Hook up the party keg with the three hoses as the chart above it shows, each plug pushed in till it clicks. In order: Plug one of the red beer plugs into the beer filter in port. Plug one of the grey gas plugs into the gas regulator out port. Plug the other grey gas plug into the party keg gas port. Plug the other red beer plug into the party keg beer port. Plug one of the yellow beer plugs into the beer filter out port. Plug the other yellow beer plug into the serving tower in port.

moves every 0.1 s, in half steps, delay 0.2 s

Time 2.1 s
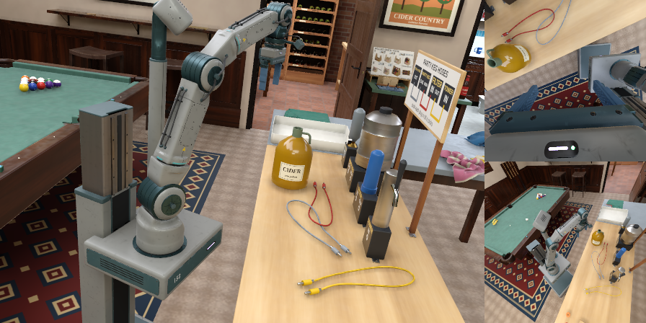C522 R531572603500600500457500410110e479554546

hold
B498500503
B493500511
B486500522
B479499534
B472499545
B466498553
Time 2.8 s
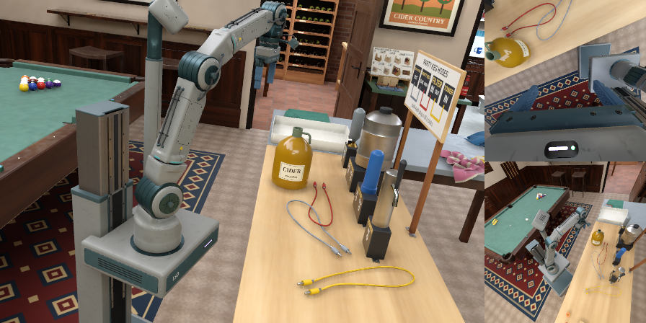C522 R522572610499600500462500408110e473554550

R495500503 B461498560
B456497567
B452497573
B450496577
B449496580
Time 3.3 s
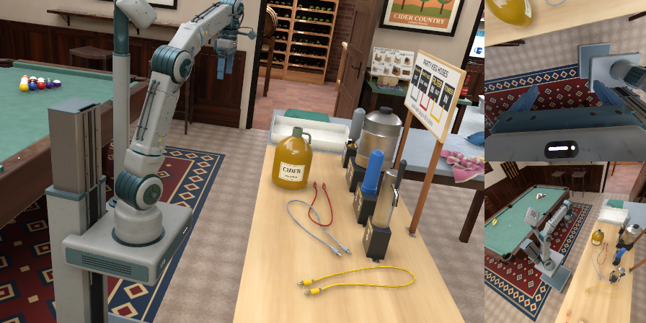C522 R481572634500600500484500401110e448554564

B448496580
B448496579
B449496578
B451496574
B455497568
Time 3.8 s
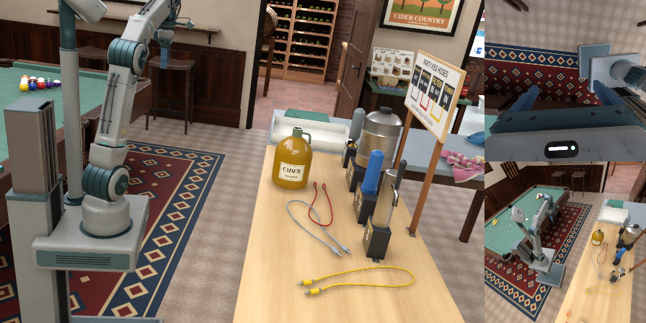C522 R423572649500600500514500401110e412554572

B459497562
B464498555
B469498546
B476499536
R504500499 B483499526
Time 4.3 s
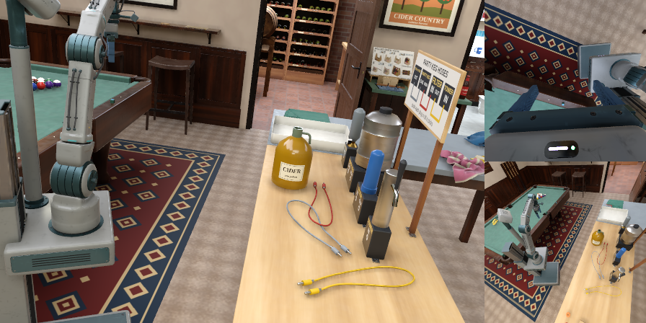C522 R378572649500600500536500407110e384554571

B490499515
R506500500 B497499507
B505499506
B515499513
B524500523
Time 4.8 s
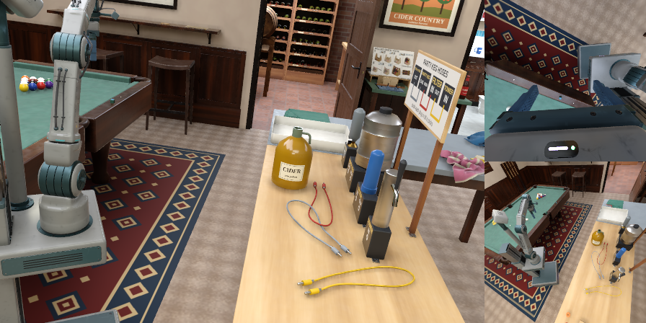C522 R368572647500600500540500409110e379554570

R501500503 B533500534
B540501541
R500500500 B547502546
B554503552
B560503556
